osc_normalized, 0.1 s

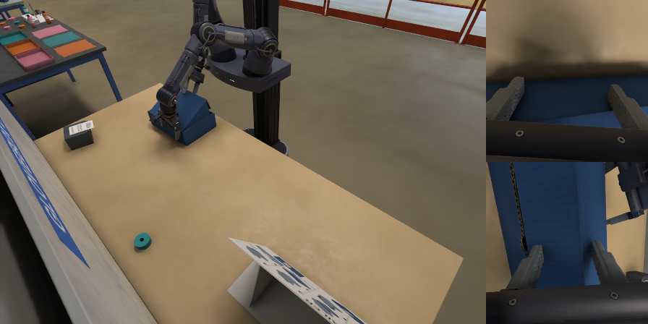R 439 19 951, 66 24 -71, 72 4 69, 56. L 632 94 860, 2 -29 -96, 6 -96 29, 99. Base. Camera 1077 1152 1675, -46 -54 -70, -72 69 -6

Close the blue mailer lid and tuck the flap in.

[0.005, 0.001, -0.004, -0.002, -0.050, 0.001, -0.01, 0.000, 0.000, 0.000, 0.000, 0.000, 0.000, -0.81, 0.000, 0.000, 0.000]
